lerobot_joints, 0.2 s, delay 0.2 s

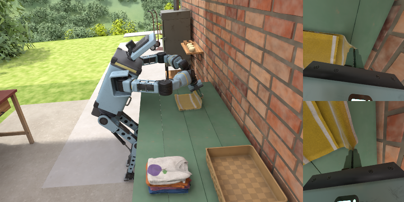R joints 120 28 -92 83 -111 74 -32, 671 -148 903, 43 0 -90, 90 0 43, 2. L joints 120 24 -92 84 68 -76 -26, 658 117 903, 43 2 -90, 90 1 43, 4. Torso joints 368. Base. Camera 332 -1804 1717, -4 89 -45, 100 0 -9
{"right_j1.pos": 120.1, "right_j2.pos": 28.0, "right_j3.pos": -91.7, "right_j4.pos": 82.9, "right_j5.pos": -111.2, "right_j6.pos": 74.1, "right_j7.pos": -31.5, "right_grip.pos": 2, "left_j1.pos": 120.3, "left_j2.pos": 24.5, "left_j3.pos": -92.2, "left_j4.pos": 84.0, "left_j5.pos": 67.7, "left_j6.pos": -76.4, "left_j7.pos": -26.3, "left_grip.pos": 3, "t1.pos": 368.2, "forward.pos": 0.0, "left.pos": 0.0, "turn_left.pos": 0.0}

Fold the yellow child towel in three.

{"right_j1.pos": 120.4, "right_j2.pos": 32.4, "right_j3.pos": -91.9, "right_j4.pos": 94.6, "right_j5.pos": -113.3, "right_j6.pos": 76.6, "right_j7.pos": -24.4, "right_grip.pos": 0, "left_j1.pos": 120.5, "left_j2.pos": 28.4, "left_j3.pos": -91.9, "left_j4.pos": 95.5, "left_j5.pos": 65.7, "left_j6.pos": -79.5, "left_j7.pos": -19.3, "left_grip.pos": 0, "t1.pos": 368.2, "forward.pos": 0.0, "left.pos": 0.1, "turn_left.pos": 0.0}
